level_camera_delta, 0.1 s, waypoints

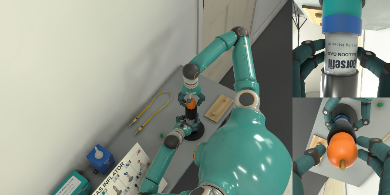R 69 1387 993, 0 100 1, -99 0 15, 49, tips 0 -34 146, 12 32 146, -12 32 146. L 65 1522 991, 43 41 80, -88 0 48, 41, tips 0 29 145, 12 -30 146, -12 -29 146. Base. Camera 1637, -9 80 60, 99 11 0

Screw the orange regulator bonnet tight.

R500500500500488500501t500500500i500500500m500500500 L500500500500499500486t500469488i500527491m500527490 B500499500
